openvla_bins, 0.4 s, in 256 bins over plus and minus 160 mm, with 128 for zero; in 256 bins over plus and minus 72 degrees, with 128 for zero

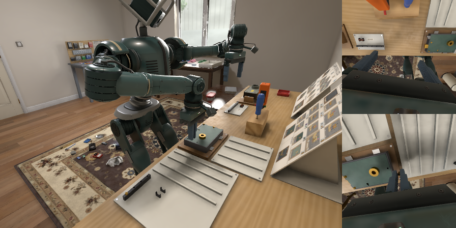R 84 87 693, 2 90 43, -61 35 -71, 8. L 314 -189 885, 3 90 42, -77 29 -57, 110. Base. Camera 454, -3 -91 -42

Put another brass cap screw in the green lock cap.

146 129 147 128 128 128 0 128 128 128 128 128 128 255 128 128 128
